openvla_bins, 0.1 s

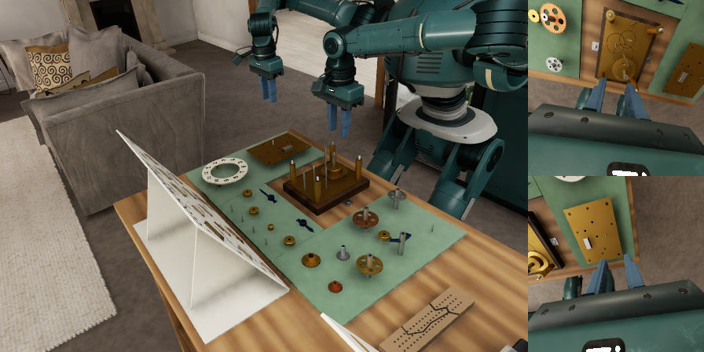R 15 -240 1155, 11 82 56, -56 -41 72, 28. L 183 -116 939, 8 82 56, -56 -43 71, 32. Base. Camera 621, -10 -82 -56

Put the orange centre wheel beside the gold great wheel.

128 128 128 128 128 128 65 131 138 115 128 128 128 75 128 128 128
